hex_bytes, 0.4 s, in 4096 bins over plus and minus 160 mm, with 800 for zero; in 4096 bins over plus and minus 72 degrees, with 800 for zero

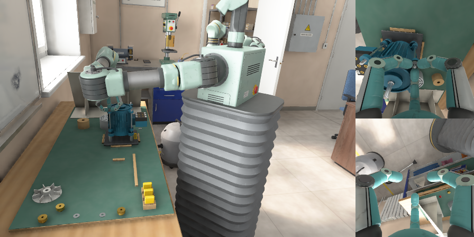R 219 260 1564, 0 100 0, -67 0 -75, 53, tips 0 -34 135, 30 17 136, -30 18 136. L -288 397 1077, 0 100 0, -69 0 -72, 12, tips 0 14 132, 12 -7 132, -12 -7 132. Base. Camera 576, 2 36 93, 100 -6 0

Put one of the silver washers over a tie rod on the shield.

8008008008008008009FC800800800800800800800800800801801809800800800DDD80085B8158627C28237987C2823800800800
